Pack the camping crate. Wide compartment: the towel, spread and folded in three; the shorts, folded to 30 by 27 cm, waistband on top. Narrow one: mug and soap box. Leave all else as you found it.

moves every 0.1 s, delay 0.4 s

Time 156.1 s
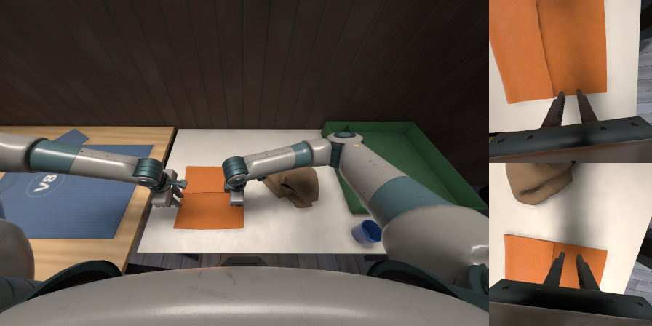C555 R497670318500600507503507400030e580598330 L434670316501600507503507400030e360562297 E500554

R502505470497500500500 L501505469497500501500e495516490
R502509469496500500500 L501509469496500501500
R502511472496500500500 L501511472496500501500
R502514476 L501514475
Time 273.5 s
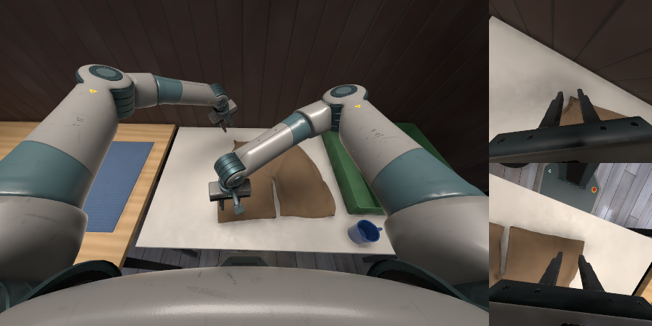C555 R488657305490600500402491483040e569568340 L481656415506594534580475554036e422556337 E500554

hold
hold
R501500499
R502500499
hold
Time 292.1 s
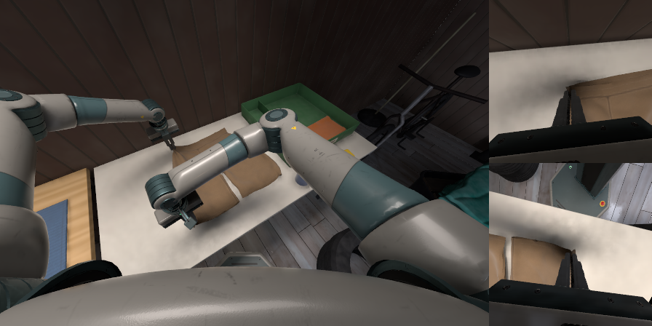C555 R455661292501600501420502440004e528580331 L407667389491599514581499558005e377557315 E500554

R523475514500500499500 L516481509
R523476515 L516482510503500502500
R524478516 L516483510503500502500
R525480516 L517485510
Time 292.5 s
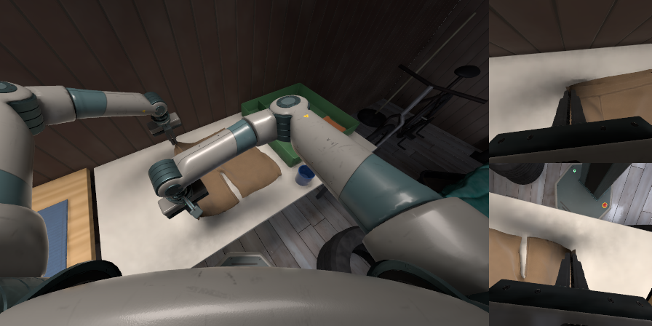C555 R462650297502600502420503440004e534572335 L412660392489598517581499558005e379553316 E500554

R526481517499500501500 L518486510503500502500
R527483517 L518487511e517494511
R527484518498500502500 L518487511503500502500
R528486518 L519488512
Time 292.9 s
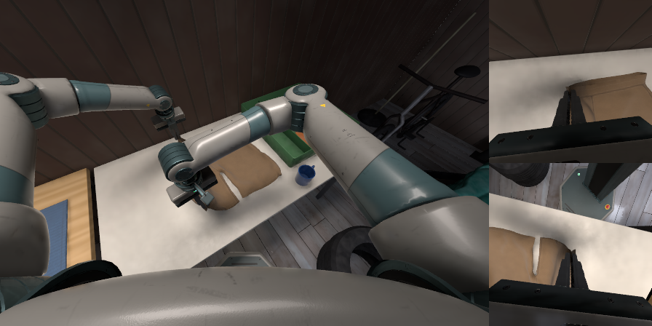C555 R470642303502600502420503440004e542566338 L417654396487597521581499558005e382551319 E500554

R528488518498500502500 L518490511503500502500
R528489518499500502500 L519492512
R529491519499500502500 L519493512503500502500
R529492518499500502500 L520494512
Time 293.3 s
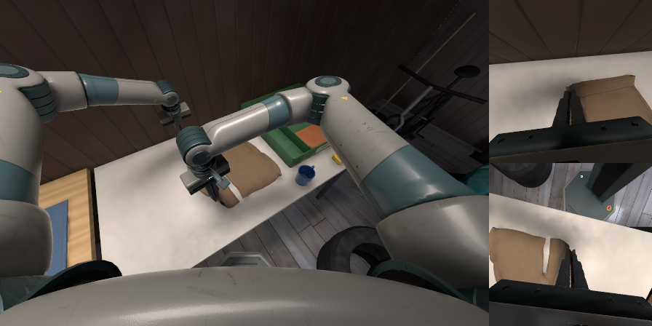C555 R477637308501600501420501440004e554563340 L422651400486596523581498558005e386549322 E500554

R529494518498500502500 L519494512503500502500
R529495518498500502500 L519495512
R528497518498500502500 L518496511503500502500
R526498517499500502500 L518498511
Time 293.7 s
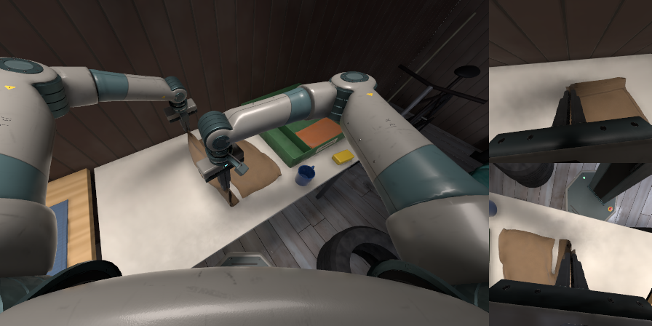C555 R488633316498600499420498440004e568560341 L429648405484595525581498558005e392548325 E500554

R524500516499500502500 L517499509503500502500
R522500514499500502500 L515499509
R520501513 L513499508
R518501511499501501500 L512499507502501501500
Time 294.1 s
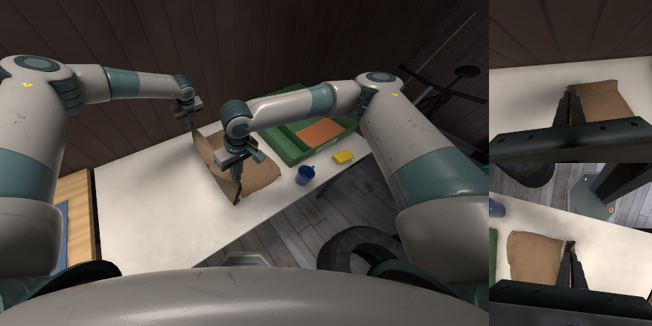C555 R496632322496600497420495440004e582560340 L434647409482594527581498558005e398548329 E500554

R516502510500501501500 L511500506
R515502509500500501500 L510500505
R510501505500500501500 L506500503501500501500
hold
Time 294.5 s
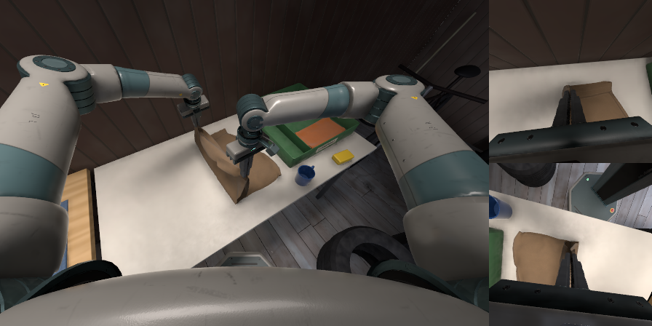C555 R504632328493600495420492440004e592560337 L440647413481594530581498558005e403549331 E500554

hold
hold
hold
hold
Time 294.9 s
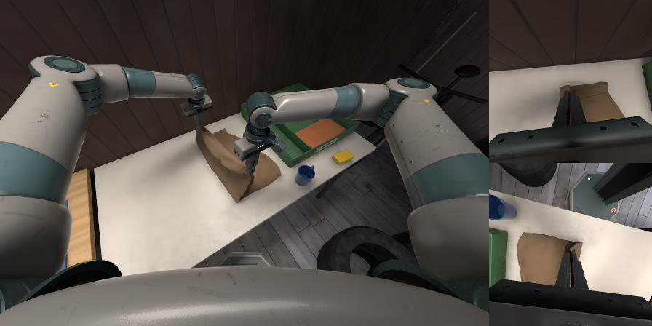C555 R509633332492600495420490441004e598561335 L442647415480593531582498558005e407550333 E500554

hold
R505500503 L504499502
R510501506499500501500 L507500504
R515503510499500502500 L511501506501500501500e518504507
R518505512499500502500e521503492 L512502508502500501500
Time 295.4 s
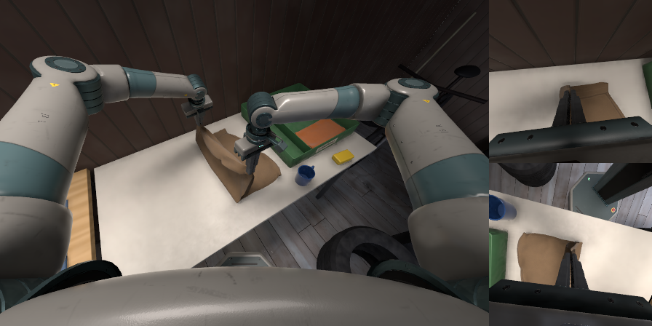C555 R509633332492600495420490441004e599561335 L443648415480593531582499558005e407550333 E500554

R521507514499500502500e522502491 L514503509503500502500
R522508515499500502500 L515504510
R523510516499500502500 L515506510502500502500
R525512516499500502500 L516507511503500502500
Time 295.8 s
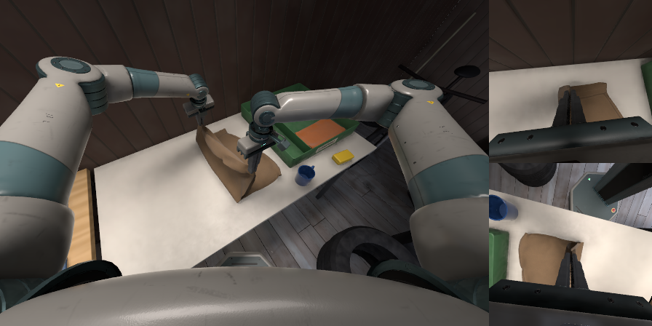C555 R511634334491599494420489441004e602561334 L445648416480593531582499558005e410551334 E500554

R526514517499500502500 L517508511
R525516516498500503500 L517510511503500502500
R524518516 L516511510503500501500
R523519516498500502500 L515512510503500502500
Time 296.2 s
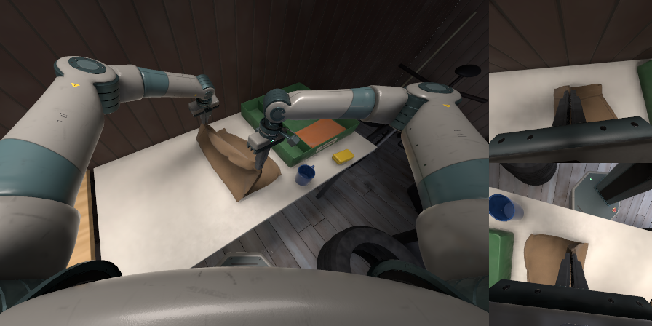C555 R518636339488599493421486441004e610562331 L449649420478592533581499558005e416552336 E500554

R522520515499500502500 L514513509503500502500
R521522514499500503500 L513515508503500502500
R520524513499500503500 L513515508504500502500
R518526512499500503500 L512516508
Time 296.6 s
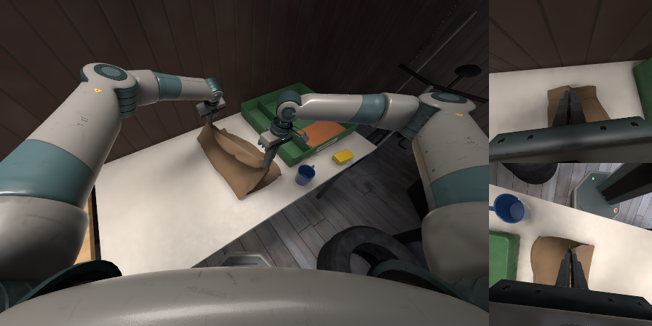C555 R527642345485598490421482441004e617565326 L455653424476590535581499558005e424556338 E500554

R517527512499500502500 L511518507503501502500
R515528510499500502500 L510518506503501502500
R514529509498500502500e501515495 L509520505503500502500
R512530507498500503500e499516496 L507519504503500502500
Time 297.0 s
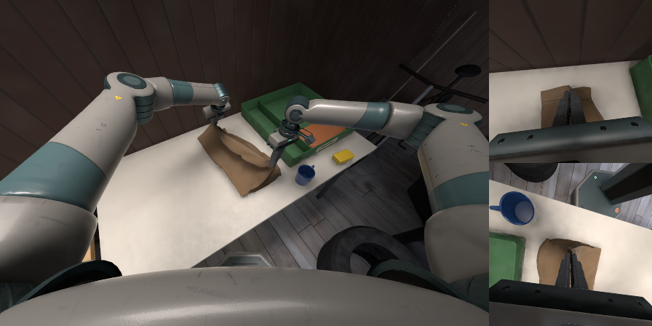C555 R534649351482598488422479442004e622570322 L460658428474589538581499558005e432562338 E500554

R509530506499500503500e498514497 L506520503503500502500
R507529504499500503500e497516497 L503519502503500502500
R504526503 L502517501503500501500
R502524501499500502500 L501515500503500501500
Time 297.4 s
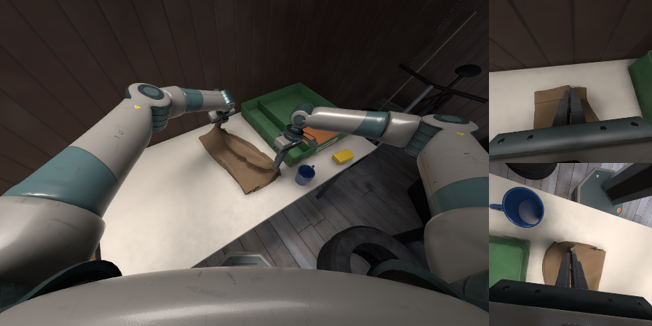C555 R540660355479597486423475442004e624575320 L463665431472587541582499558005e440569338 E500554

R501520501 L501513499
R501518500499501501500 L500512498502500501500
R500511500
hold
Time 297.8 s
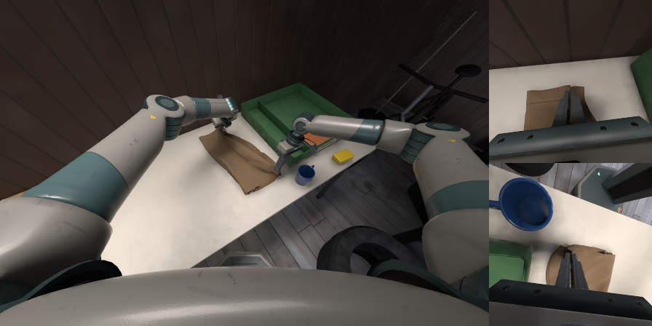C555 R543670357476596484424471442004e624580318 L465672432470585543581499558005e447576337 E500554

L499499498
L499499498
hold
hold
